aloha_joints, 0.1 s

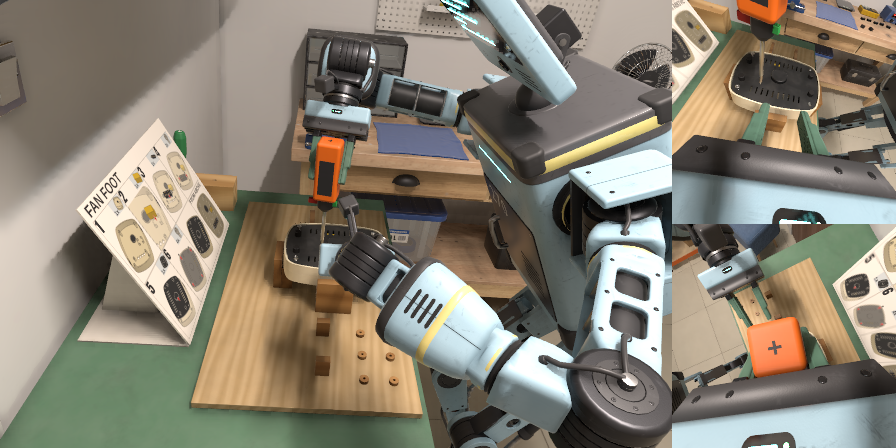R joints 123 17 -68 98 -87 80 7, 491 60 1086, 15 52 -84, 96 -27 0, 42. L joints 99 63 -71 114 -51 55 -58, 448 145 972, -6 -85 -52, -100 7 0, 40. Torso joints 379. Base. Camera 572 849 1450, -11 -86 -50, -99 8 9
[1.734, 1.102, -1.246, 1.993, -0.883, 0.966, -1.014, 0.36, 2.145, 0.305, -1.194, 1.706, -1.523, 1.389, 0.131, 0.38, 0.379, 0.000, 0.000, 0.000]

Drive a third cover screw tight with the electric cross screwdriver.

[1.733, 1.103, -1.246, 1.995, -0.883, 0.965, -1.014, 0.36, 2.133, 0.283, -1.199, 1.573, -1.527, 1.386, 0.020, 0.29, 0.379, 0.000, 0.000, 0.000]
